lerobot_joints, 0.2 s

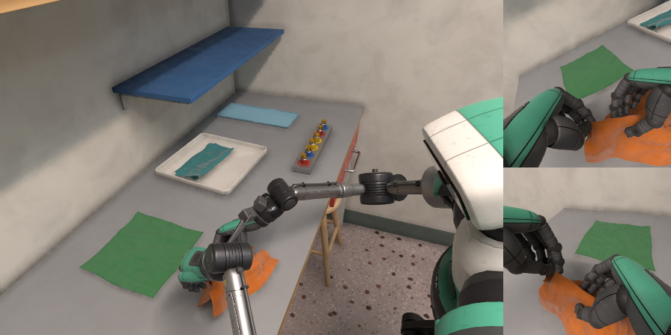R joints 65 30 -51 103 47 -62 68, 594 30 81, -4 62 -78, 100 3 -2, 24, tips 15 27 124, 21 65 125, 4 65 125, -12 66 122, -28 68 109. L joints 77 43 -54 106 55 -75 55, 598 91 114, -1 -29 -96, -100 7 -1, 0, tips 14 -52 119, 22 -59 125, 4 -56 125, -12 -52 122, -28 -54 109. Torso joints 151. Base. Camera 277 526 760, 35 -75 -56, -92 -40 -5
{"right_j1.pos": 64.7, "right_j2.pos": 29.7, "right_j3.pos": -50.5, "right_j4.pos": 102.7, "right_j5.pos": 47.1, "right_j6.pos": -62.2, "right_j7.pos": 67.6, "right_grip.pos": 25, "right_thumb_x.pos": 15.1, "right_thumb_y.pos": 26.8, "right_thumb_z.pos": 124.5, "right_index_x.pos": 20.8, "right_index_y.pos": 65.5, "right_index_z.pos": 125.4, "right_middle_x.pos": 4.0, "right_middle_y.pos": 65.4, "right_middle_z.pos": 125.3, "right_ring_x.pos": -12.4, "right_ring_y.pos": 66.2, "right_ring_z.pos": 121.6, "right_little_x.pos": -27.8, "right_little_y.pos": 68.0, "right_little_z.pos": 109.1, "left_j1.pos": 77.1, "left_j2.pos": 43.2, "left_j3.pos": -54.1, "left_j4.pos": 106.5, "left_j5.pos": 55.3, "left_j6.pos": -74.8, "left_j7.pos": 54.9, "left_grip.pos": 0, "left_thumb_x.pos": 14.5, "left_thumb_y.pos": -52.1, "left_thumb_z.pos": 118.9, "left_index_x.pos": 21.9, "left_index_y.pos": -58.7, "left_index_z.pos": 125.4, "left_middle_x.pos": 4.0, "left_middle_y.pos": -56.1, "left_middle_z.pos": 124.8, "left_ring_x.pos": -12.3, "left_ring_y.pos": -52.0, "left_ring_z.pos": 122.0, "left_little_x.pos": -28.1, "left_little_y.pos": -54.0, "left_little_z.pos": 109.4, "t1.pos": 151.4, "forward.pos": 0.0, "left.pos": 0.0, "turn_left.pos": 0.0}

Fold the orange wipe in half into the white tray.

{"right_j1.pos": 64.7, "right_j2.pos": 29.7, "right_j3.pos": -50.5, "right_j4.pos": 102.7, "right_j5.pos": 47.1, "right_j6.pos": -62.2, "right_j7.pos": 67.6, "right_grip.pos": 16, "right_thumb_x.pos": 15.1, "right_thumb_y.pos": 31.8, "right_thumb_z.pos": 124.5, "right_index_x.pos": 20.9, "right_index_y.pos": 60.5, "right_index_z.pos": 125.4, "right_middle_x.pos": 4.0, "right_middle_y.pos": 60.4, "right_middle_z.pos": 125.3, "right_ring_x.pos": -12.5, "right_ring_y.pos": 61.2, "right_ring_z.pos": 121.6, "right_little_x.pos": -27.8, "right_little_y.pos": 63.1, "right_little_z.pos": 109.1, "left_j1.pos": 77.1, "left_j2.pos": 43.2, "left_j3.pos": -54.1, "left_j4.pos": 106.5, "left_j5.pos": 55.3, "left_j6.pos": -74.7, "left_j7.pos": 54.9, "left_grip.pos": 0, "left_thumb_x.pos": 22.4, "left_thumb_y.pos": -85.6, "left_thumb_z.pos": 92.5, "left_index_x.pos": 19.4, "left_index_y.pos": -30.0, "left_index_z.pos": 110.1, "left_middle_x.pos": 4.7, "left_middle_y.pos": -41.8, "left_middle_z.pos": 117.8, "left_ring_x.pos": -12.3, "left_ring_y.pos": -52.0, "left_ring_z.pos": 122.0, "left_little_x.pos": -27.9, "left_little_y.pos": -54.8, "left_little_z.pos": 109.4, "t1.pos": 151.4, "forward.pos": -0.1, "left.pos": 0.0, "turn_left.pos": 0.0}
